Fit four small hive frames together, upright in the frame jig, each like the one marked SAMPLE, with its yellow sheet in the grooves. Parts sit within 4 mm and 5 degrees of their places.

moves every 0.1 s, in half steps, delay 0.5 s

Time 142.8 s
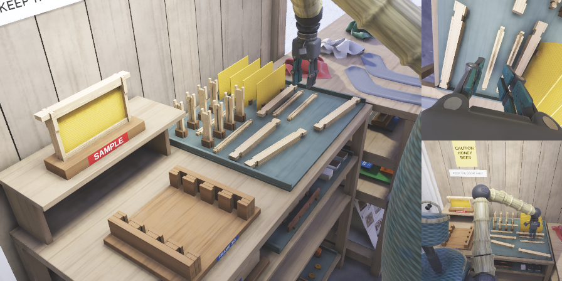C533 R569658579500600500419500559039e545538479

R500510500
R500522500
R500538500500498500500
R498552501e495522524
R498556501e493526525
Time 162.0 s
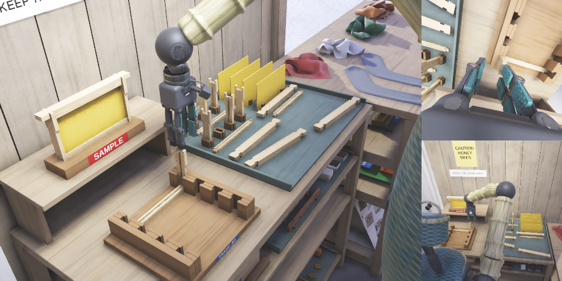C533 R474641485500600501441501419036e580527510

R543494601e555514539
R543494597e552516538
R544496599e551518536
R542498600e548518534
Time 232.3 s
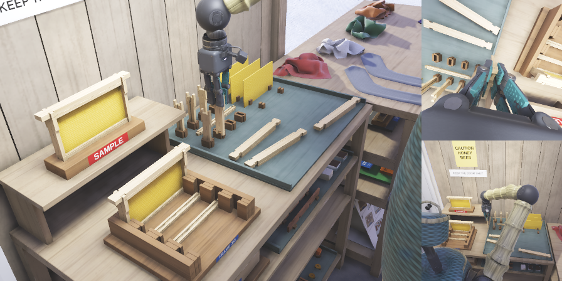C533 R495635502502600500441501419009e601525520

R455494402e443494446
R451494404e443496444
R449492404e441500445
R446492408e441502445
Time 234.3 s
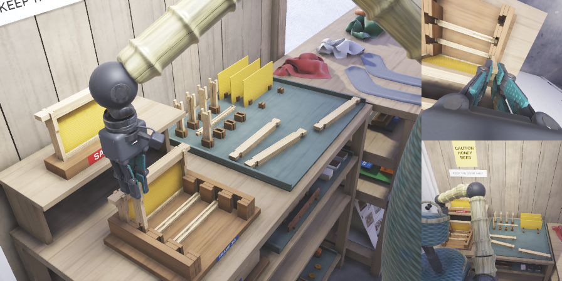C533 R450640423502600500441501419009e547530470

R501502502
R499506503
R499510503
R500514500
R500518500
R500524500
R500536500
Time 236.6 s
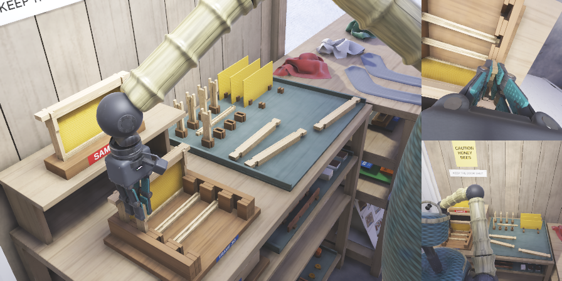C533 R450656424501600500441501419019e542537470

R506438515e528474514
R514428536e539470529
R523432562e550468544
R530446583e553472555
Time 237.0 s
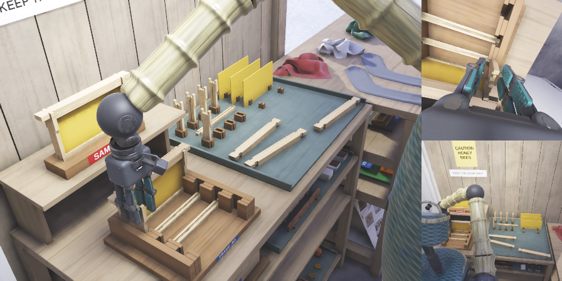C533 R450655424501600500441501419036e543536470

R533462595e553480562
R535476598e551486561
R535484600e551492561
R535490600e548494560
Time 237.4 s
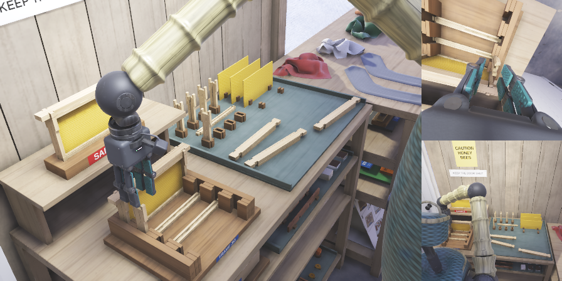C533 R452642429501600500441501419036e551529476

R534494601e548498560
R535498600e547500558
R535500600e548504553
R535498598e549506551
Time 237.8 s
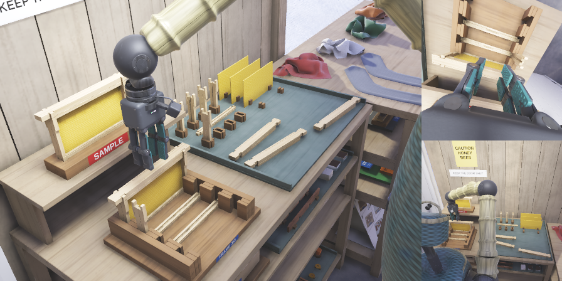C533 R459634449501600500441500419036e563526490

R535498600e549508551
R534496601e546508550
R530498603502502499500e544510546
R527498602e542514545
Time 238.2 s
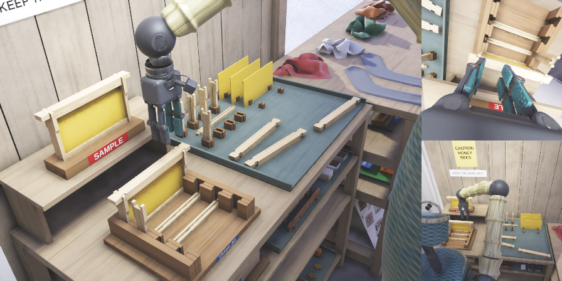C533 R467633471501600499441500419036e573526503

R526500604e539518544
R524498603e535518539
R520498605e531522536
R516498606e527524536
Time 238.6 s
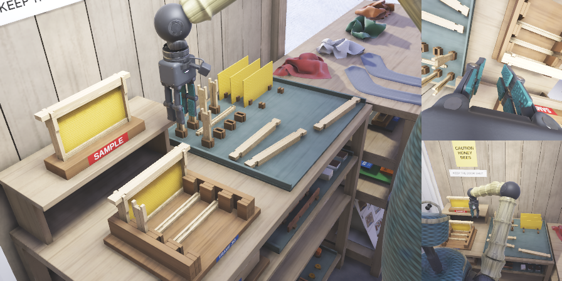C533 R474633493502600499441500419036e584528514

R511498604e519526533
R507498606e514526531
R506500607e508530529
R500502605e501532526
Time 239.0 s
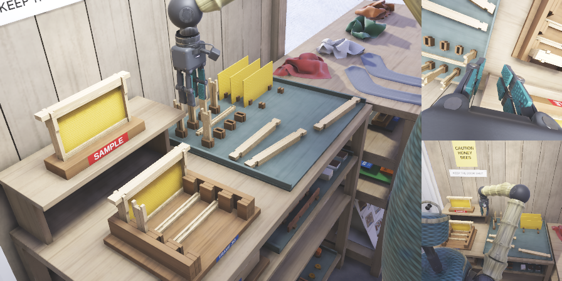C533 R480633516502600499441500420036e592532523

R499506606e493536525
R497516602e491538524
R498532595e486544524
R499544572e485542520
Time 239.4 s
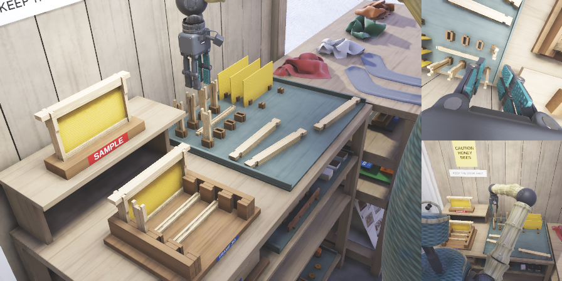C533 R482632540502600499441500420036e596538531

R499552542e488534516
R498548516
R498534501
R499518498
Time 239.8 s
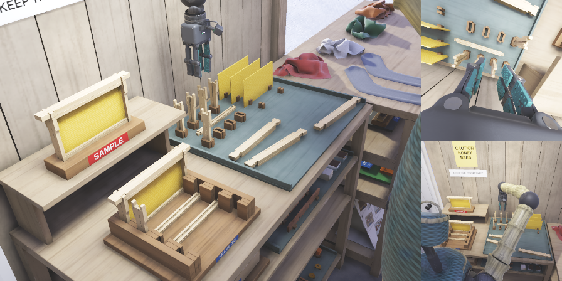C533 R482635562502600499441500419036e594548536

R499508498
R501504497
hold
hold
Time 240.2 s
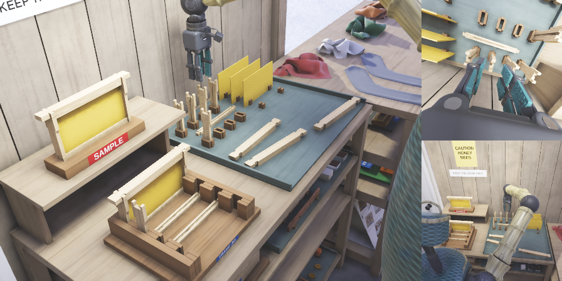C533 R482645571502600499441500420036e592553539

hold
hold
R499510498
R499522498
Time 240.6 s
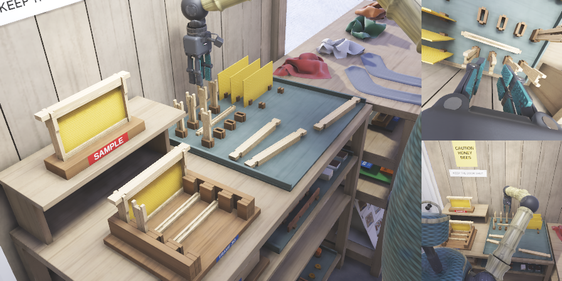C533 R482647571502600499441500420036e592553539

R499536498
R499544498
R500540500
R500528500e497516508
R499512498
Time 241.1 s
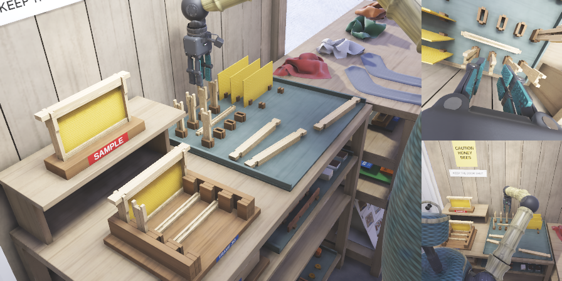C533 R482649570502600499441500419036e591554539

hold
hold
R500498500500500500464
R500500500
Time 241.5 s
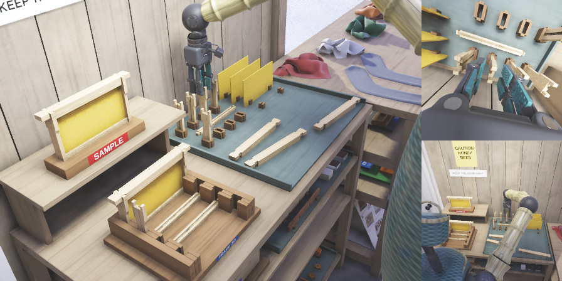C533 R482657570502600499441501419036e589558540

hold
hold
hold
hold
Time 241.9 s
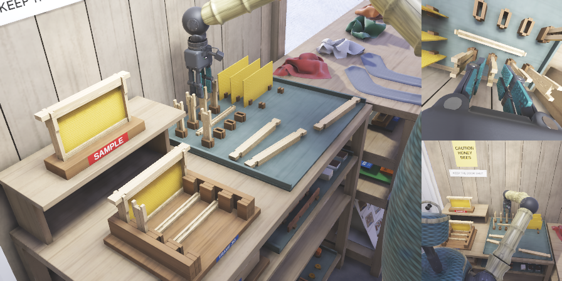C533 R482658570502600499441501419035e590558540

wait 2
R499486498
R499470498
R501446497
R503428497
R502408490e516466486
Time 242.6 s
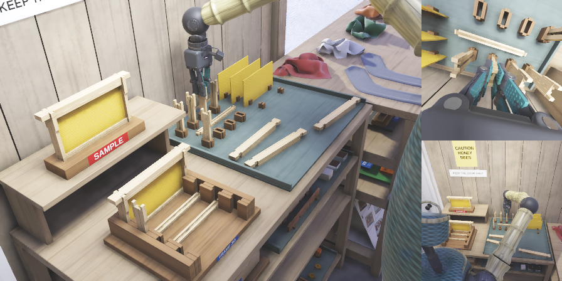C533 R482658570502600499441501419009e589558540

R502400479e517462484
R502396464e519452479
R505404447e520448476
R509424426e523450472
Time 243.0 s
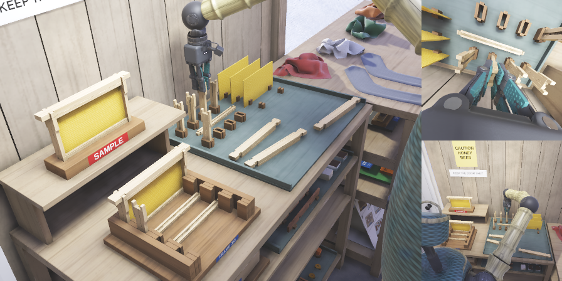C533 R482650570502600499441500420009e591553539

R511446410e523452472
R512470398e521456473
R510486393e515460474
R506496390e508466473
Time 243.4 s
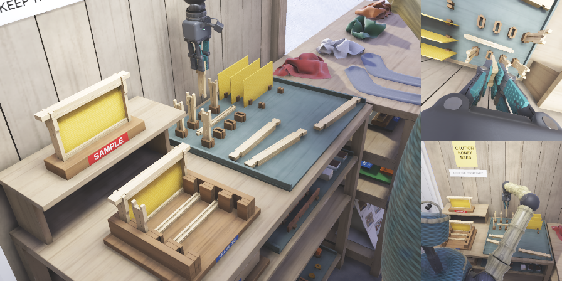C533 R483629565502600499441500420009e596543534

R501498388e500470471
R496500388e491472469
R491498390e485472467
R487498387e479474463
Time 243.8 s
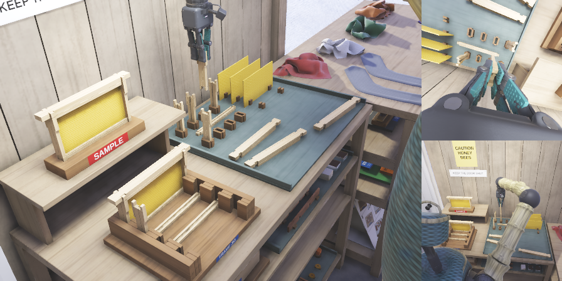C533 R485619545502600500441501420009e601533528

R484500389e474476461
R481500393e470480461
R479500393498498501500e466480458
R477500392e463482455
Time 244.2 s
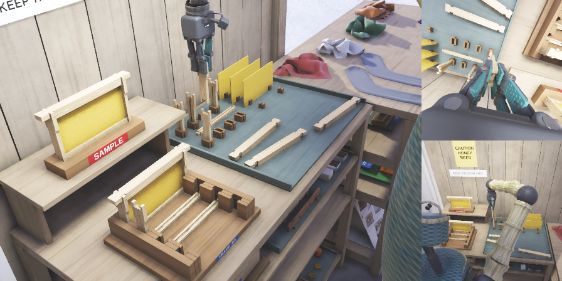C533 R485618521502600500441501420009e599526521

R476498390e459484452
R474498391e458486451
R473498394e458488449
R474500396e457488447
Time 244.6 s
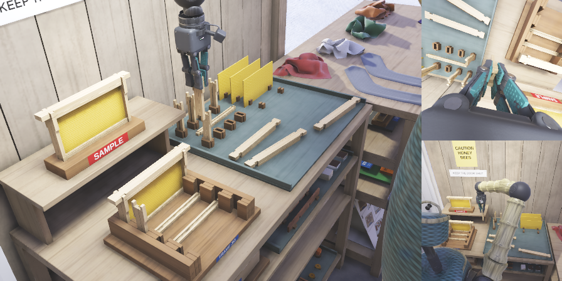C533 R482618498502600500441501419009e593521512

R475498393e458490444
R474498391e457492442
R474500391e456496441
R475504393e455498439
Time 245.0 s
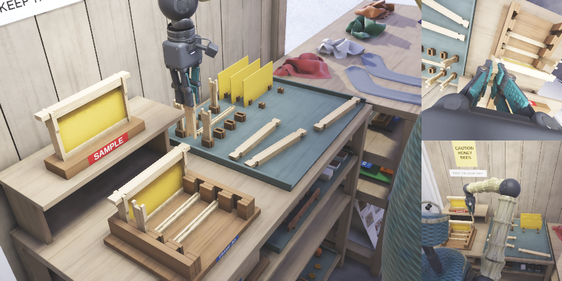C533 R476618474502600500441501419009e584517500

R475508393e455502439
R475518395e453506438
R475530399e449510439
R478550411e448518446
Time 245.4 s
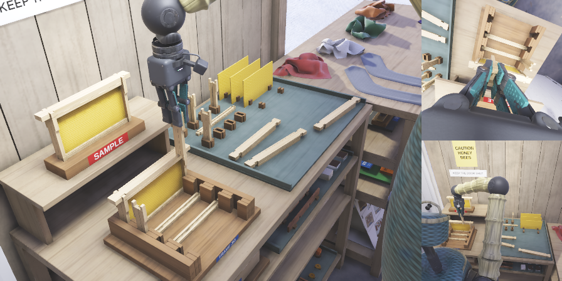C533 R471618451502600500441501419009e574515487

R481564427e452524456
R490570457e459524472
R496564482e471520489
R501548497e481516497
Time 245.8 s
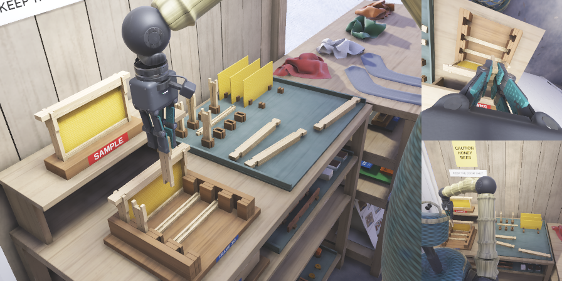C533 R465621428502600500441501419009e564517473

R501530502e491510500
R500514500e496504500
R500506500e498502501
hold
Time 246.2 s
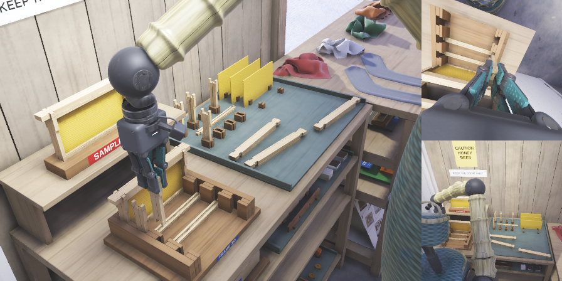C533 R462634415502600500441501419009e554522466

hold
hold
hold
R500504500
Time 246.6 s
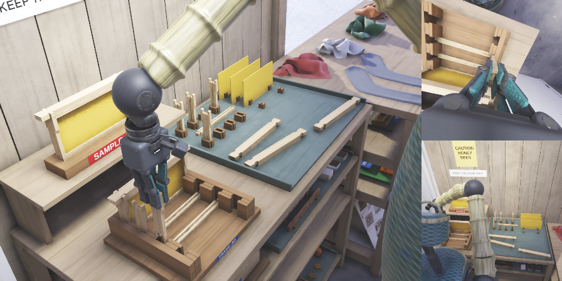C533 R462640415501600500441501419009e553523466

R500506500
R500510500
R500514500
R500520500
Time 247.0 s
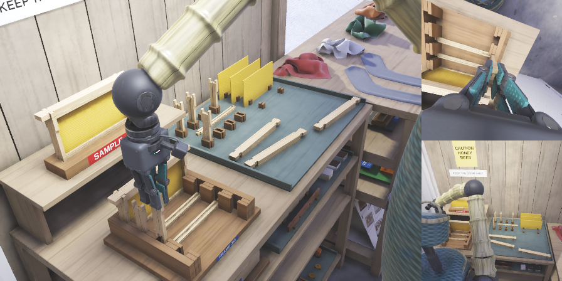C533 R462640415501600500441501419009e553523466

R500524500
R500536500
R500544500e482518499
R500540500e483516501
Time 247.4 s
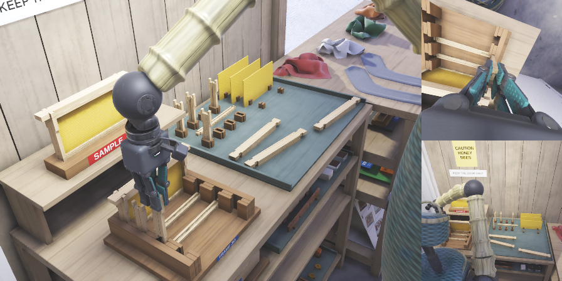C533 R462643415501600500441501419009e552524465

R500530500e488512499
R502520499e492508497
R502516499e495506498
R500508500e496502500
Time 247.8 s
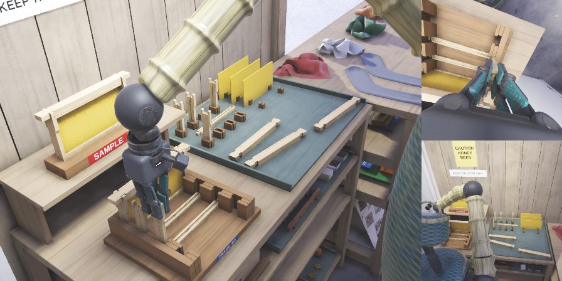C533 R462650415501600500441501419009e549527465

Re498502501
hold
hold
R500502500500500500526
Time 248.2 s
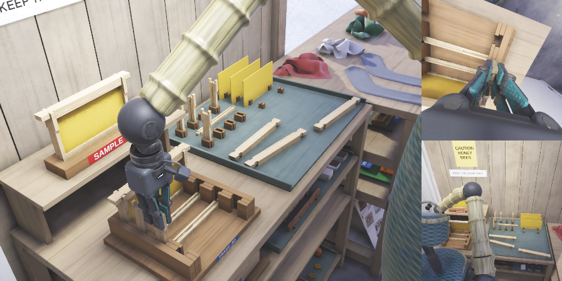C533 R462655415501600500441501419009e547529465

hold
hold
hold
hold
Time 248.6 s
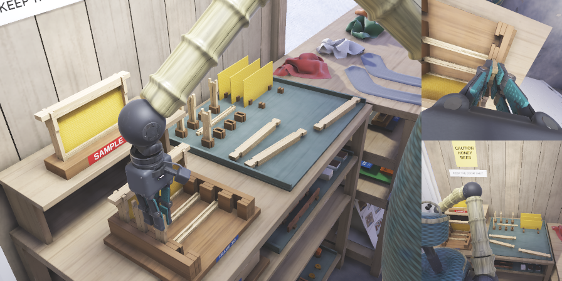C533 R462655415501600500441501419009e547529465

R500486500
R501472502
R505448511
R509434526e536472523
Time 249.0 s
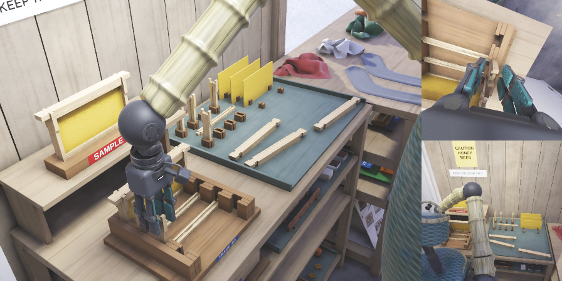C533 R462656415501600500441501419036e547529465

R517438558e544474546
R524458584e548480560
R527476600e549486566
R531490604e545492568
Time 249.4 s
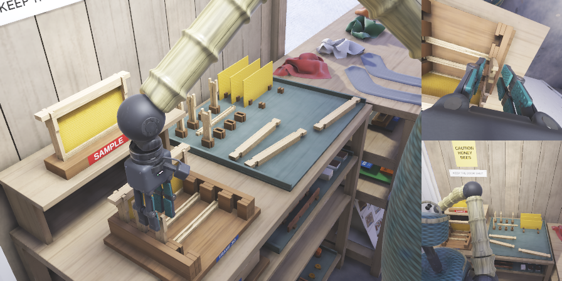C533 R462650416501600500441501419036e550526466

R531496604e545496568
R531498604e545498563
R531498604e546500560
R531498604e548502560
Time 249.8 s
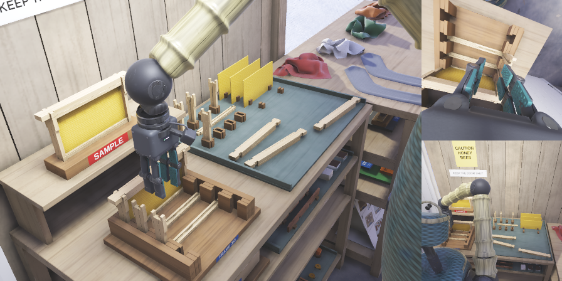C533 R467640432501600500441500419036e560521477

R530496603502500499500e547506558
R530496603e547506556
R531498604e548508555
R530498603e547510551
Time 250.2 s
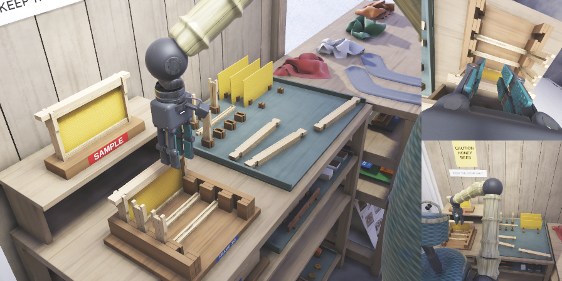C533 R473639455501600499441500419036e570521492

R531498604e549512551
R528496603e548514549
R526496604e544516546
R523496606e541518543
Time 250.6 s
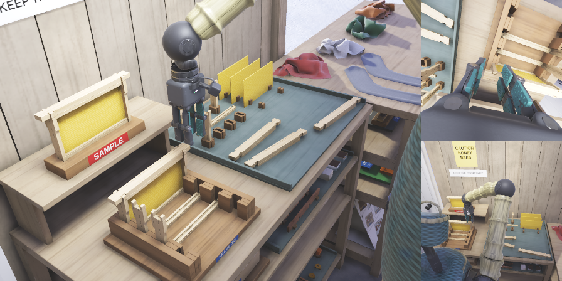C533 R480639478501600500441500419036e581522505

R521498607e537520540
R519498607e532522538
R517496608e530524537
R513496608e524526535
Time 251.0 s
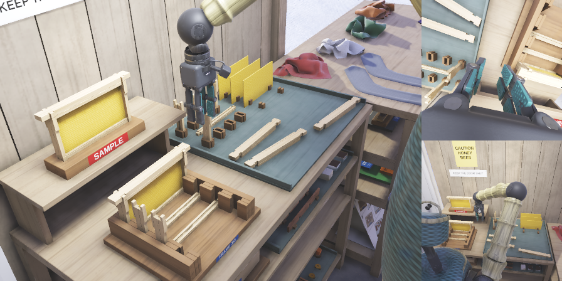C533 R486638501501600499441500419036e592526517

R508496608e518528531
R506498609502500499500e511530530
R504498608e506532528
R500496609e501532526
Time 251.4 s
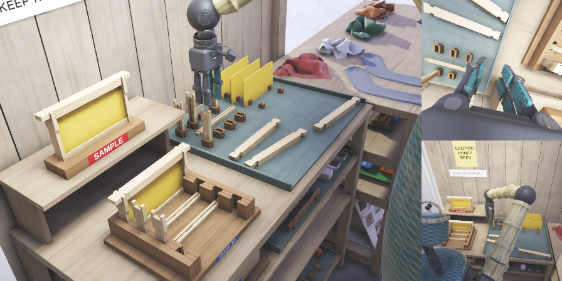C533 R490637524502600499441500419036e600531526

R497500608e493536525
R496502609e488538523
R496510605502500499500e484542522
R497518597
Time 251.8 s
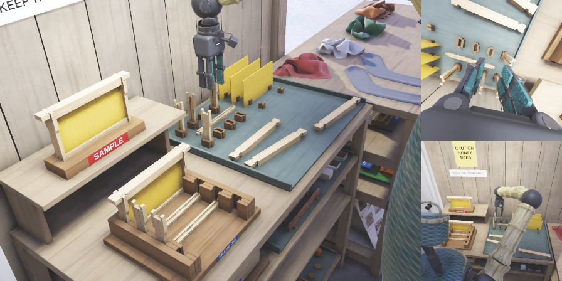C533 R492637548502600499441500419036e603538533

R499530572
R498540545
R497536519
R499526503
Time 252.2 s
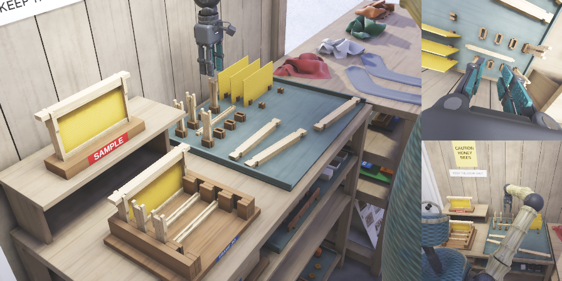C533 R491637572502600498442500419036e601546538

R500514496
R498506496
hold
hold
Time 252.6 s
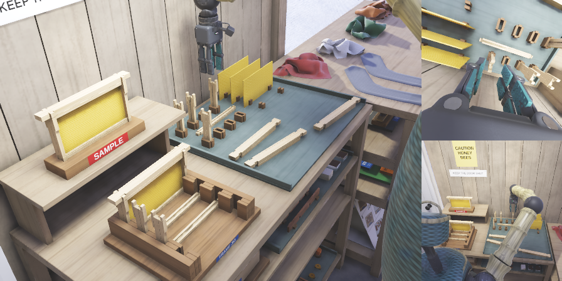C533 R491645583502600499441500419036e597553541

hold
hold
hold
hold
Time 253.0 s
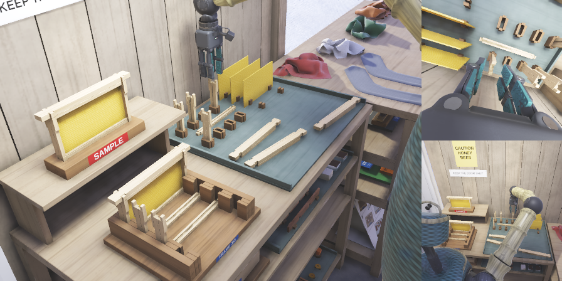C533 R491647583502600499441501419036e597554541

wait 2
R501508497
R501522497
R502538499500502500500e498518510
R500546500e496522511
R500540500e494518507
R499528498e495512504
R499512498
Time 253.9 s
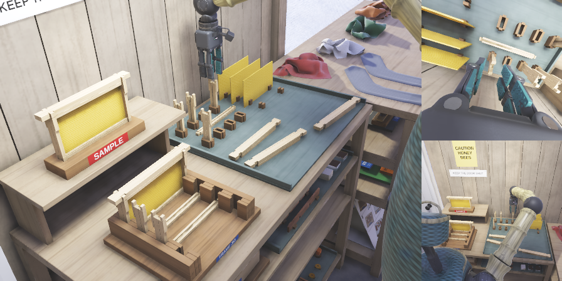C533 R491648582502600499441501419036e597554541

hold
hold
R500498500500500500464
hold
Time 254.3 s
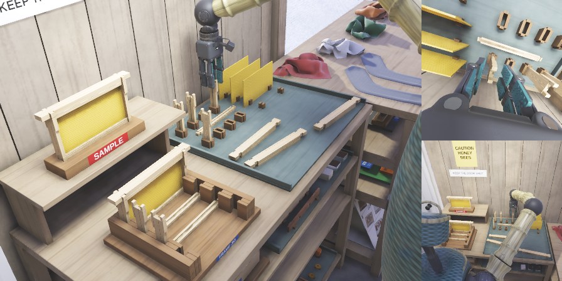C533 R491657583502600499441501419036e596558543

hold
hold
hold
hold
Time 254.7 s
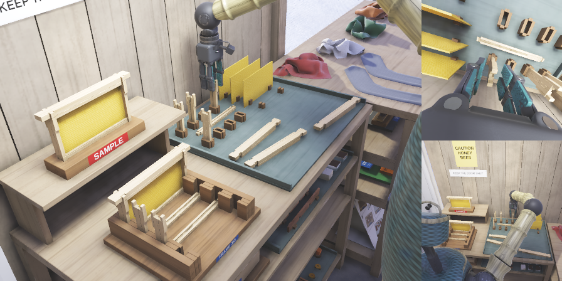C533 R491658583502600499441501419035e596558543

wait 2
R499486498
R501470497
R501448497
R503430492
R512416477e527458488
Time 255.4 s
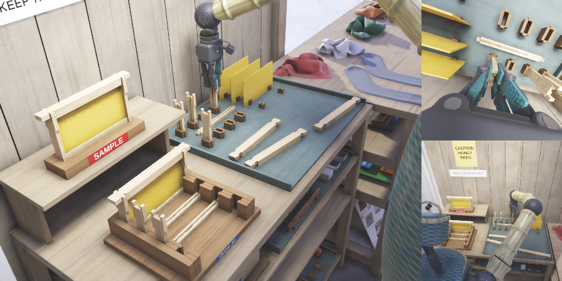C533 R491658583502600499441501419009e596558543

R523412457e544450485
R537428436e554444483
R546450416e560446482
R548474407e560452482
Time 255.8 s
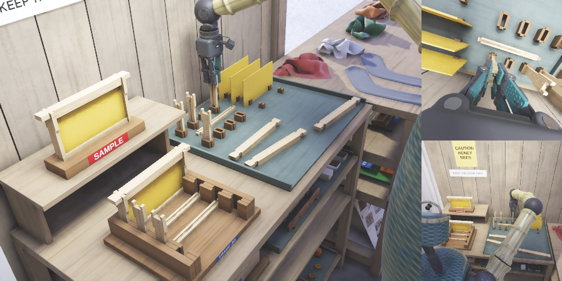C533 R491650583502600499441501419009e597553541

R546490401e554458483
R535496395e537462479
R520496391e520464476
R505498386e503468472
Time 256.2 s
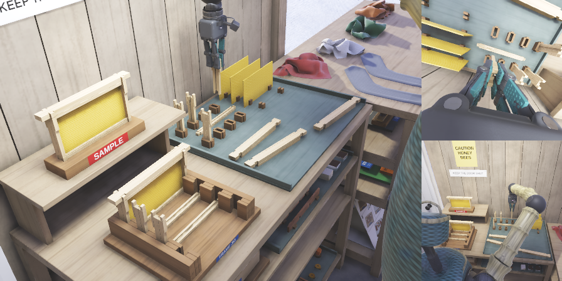C533 R497634572502600500441501420009e609542538

R492498388e487468471
R483498392e476470469
R477496392e468474466
R468496392e460476463
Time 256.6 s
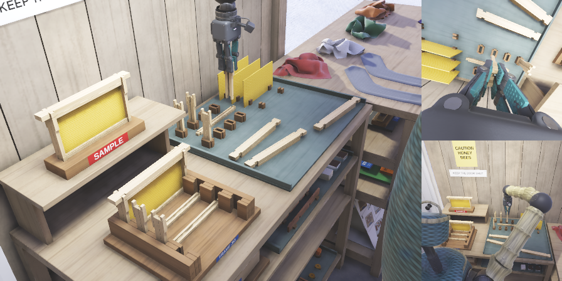C533 R506631551502600500441501420009e618533533

R464496393e455478463
R460496395e450478461
R460498395498498501500e448482457
R459498398e448484455
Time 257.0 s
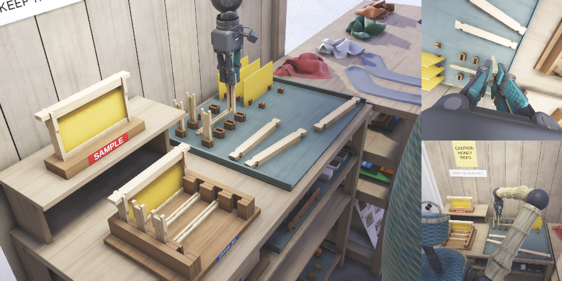C533 R504631527502600500441502420009e613526526

R459498398e448486455
R460500400e445486454
R459504398e444490453
R462512403e442494453
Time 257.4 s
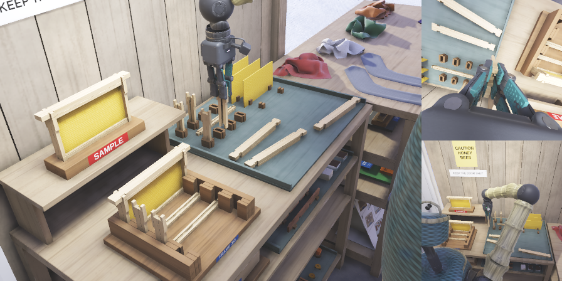C533 R496630505502600500441502419009e602521517

R465520411e443500455
R474532437e454506470
R487542466e466512487
R495538489e479512498
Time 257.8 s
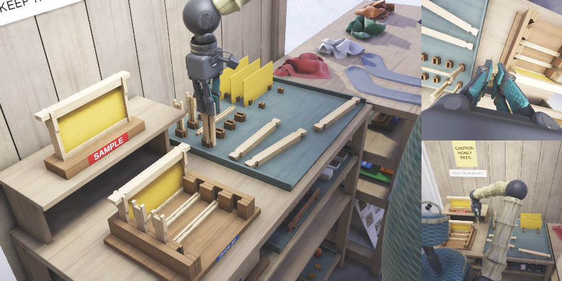C533 R488630483502600500441501419009e590518506

R499528498e490508502
R502514499e495504502
R502506499e498500501
hold
